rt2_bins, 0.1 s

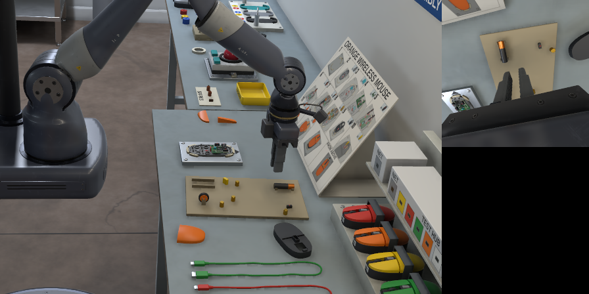R 569 -79 889, -1 0 -100, 7 -100 0, 15. Base. Camera 176 -1511 1697, 16 87 -46, 99 -14 8

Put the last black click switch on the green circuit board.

0 134 116 126 127 128 129 219 128 128 128
